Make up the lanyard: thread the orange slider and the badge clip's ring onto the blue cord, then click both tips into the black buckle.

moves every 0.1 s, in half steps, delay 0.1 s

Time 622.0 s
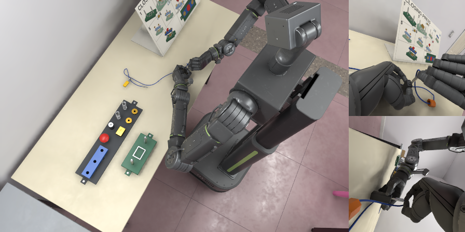C569 R538802432406533510479470407000t513534591i516544592m506538553r491536547l482535543e626751495 L538815433560540569577494436007t515475591i515449592m505462552r491464547l482465543e526788314

hold
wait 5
R500498500
R499496499
R499494499
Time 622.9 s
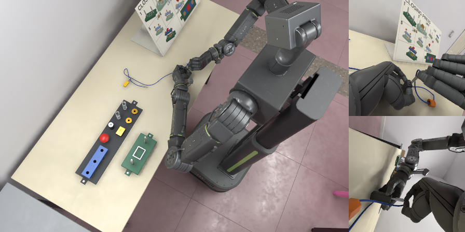C569 R538802432406534510479470407000t513534591i516543592m506538553r491536547l482535543e626751495 L538815433560540569577494436007t515475591i515449592m505462552r491464547l482465543e526788314

R497494497t503509495i502491494
R497494495t502507496i501492495
R495496493i502492495
R494496495t502508496
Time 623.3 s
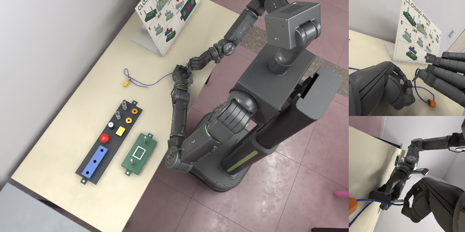C569 R537802432406533510479470407000t514534591i518543592m506538553r491536547l482535543e626751495 L538815433560540569577494436007t515475591i515449592m505462552r491464547l482465543e526788314

R496498496
Rt503508495
Ri502491494
Rt503509495
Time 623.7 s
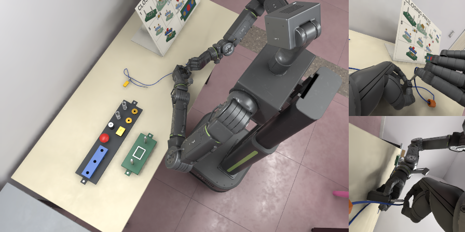C569 R536801431406533510479470407000t513534591i516543592m506538553r491536547l482535543e625752494 L538815433560540569577494436007t515475591i515449592m505462552r491464547l482465543e527788314

hold
hold
hold
hold
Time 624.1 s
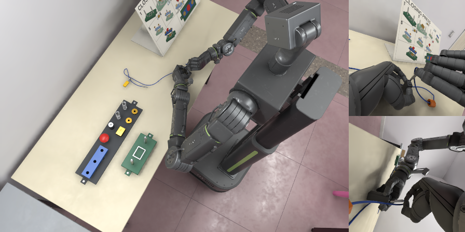C569 R536801431406533510479470407000t513534591i516543592m506538553r491536547l482535543e625752494 L538815433560540569577494436007t515475591i515449592m505462552r491464547l482465543e527788314

Rt503510494i502490493
R503500497
hold
R504500496
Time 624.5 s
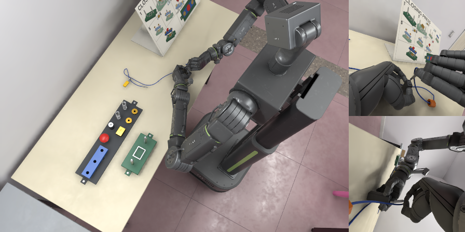C569 R537801431406533510479470407000t513534591i516543592m506538553r491536547l482535543e625752494 L538815433560540569577494436007t515475591i515449592m505462552r491464547l482465543e527788314

hold
R503500497
hold
hold
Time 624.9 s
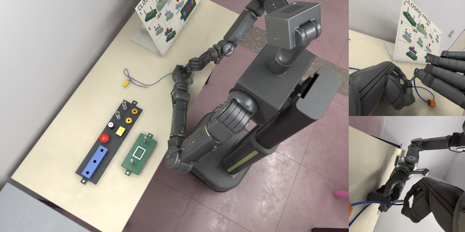C569 R537802431406533510479470407000t513534591i516543592m506538553r491536547l482535543e625752494 L538815433560540569577494436007t515475591i515449592m505462552r491464547l482465543e527788314

hold
hold
hold
R500500497i502491494
R501500496t503509495
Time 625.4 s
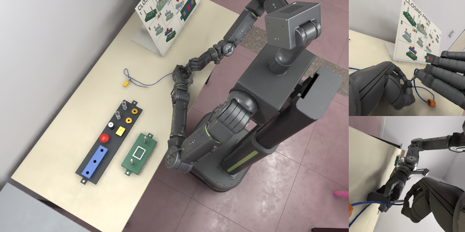C569 R537802431406533510479470407000t513534591i516543592m506538553r491536547l482535543e625752494 L538815433560540569577494436007t515475591i515449592m505462552r491464547l482465543e527788314

Ri502492495
Rt503508496
R501498496
Rt502507496i501493495
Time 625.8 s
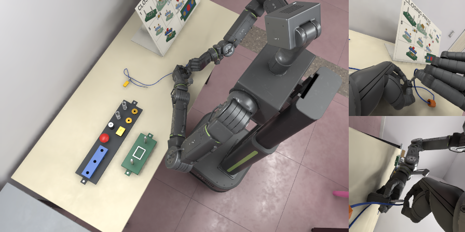C569 R537802431406533510479470407000t513534591i516543592m506538553r491536547l482535543e625752494 L538815433560540569577494436007t515475591i515449592m505462552r491464547l482465543e527788314

hold
R501500499
Ri497495496
hold
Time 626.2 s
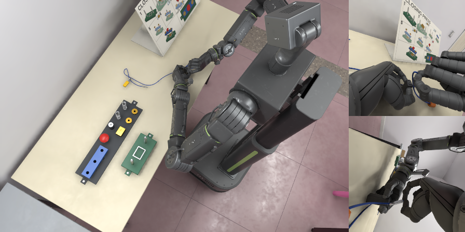C569 R537802430406533510479470407000t515534590i521542592m506538553r491536547l482535543e625752494 L538815433560540569577494436007t515475591i515449592m505462552r491464547l482465543e527788314

hold
Ri499494496
hold
hold
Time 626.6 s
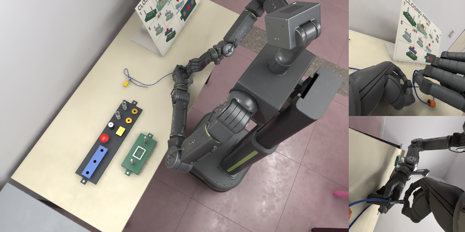C569 R537802430406533510479470407000t513534590i518543592m506538553r491536547l482535543e625752494 L538815433560540569577494436007t515475591i515449592m505462552r491464547l482465543e527788314

Rt502506497
hold
hold
R510490498500502497500
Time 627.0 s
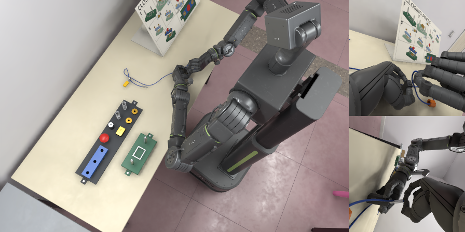C569 R537802430406533510479470407000t513534590i519543592m506538553r491536547l482535543e625752494 L538815433560540569577494436007t515475591i515449592m505462552r491464547l482465543e527788314

R518484495500506492500
R521488492497514479500
R516498488495522466500e488484505 L501500499500502500500
R513506485495526458500e461476505 L499494499500512500500
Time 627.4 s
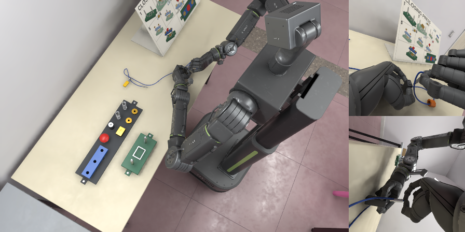C569 R539800430410540515472471409000t513534590i519543592m506538553r491536547l482535543e627751495 L538815433560540569577494436007t514475591i515449592m505462552r491464547l482465543e527788314

R512510487495528455500e444468506 L494488498500522500500
R512514487494530452500 L490488496500532500500t501483491i503516490
R512514489494530452500 L487492494500538500500t501486493i503514492
R513514488496530451500 L484494494500540500500t501484491i503516490
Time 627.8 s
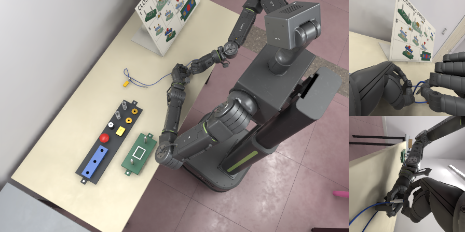C569 R542803428429565528448479417000t513534590i519543592m506538553r491536547l482535543e616746495 L537814433571540558565495424007t514475591i516449592m505462552r491464547l482465543e511777318

R513514488494530452500 L480498493500540500500t501483490i503517489
R513514488493532454500 L480500493499538501500t502482490i504518488
R512516487488534457500 L478500491499540501500
R509518484482536463500e446500479 L481498491499542501500
